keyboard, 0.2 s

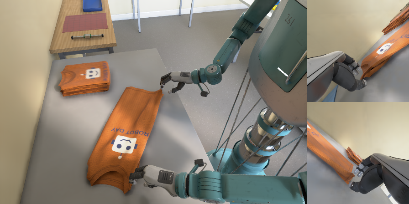R 65 610 681, -52 84 12, -82 -54 19, 26, tips 15 26 124, 21 67 125, 4 67 125. L -36 611 243, -53 84 12, 82 54 -18, 26, tips 15 -26 124, 21 -67 125, 4 -67 126. Base. Camera 652, 0 72 70, 100 0 0

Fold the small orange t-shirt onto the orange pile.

R> d2 r9 l3 L> d4 r8 s2 k1 l3 x1
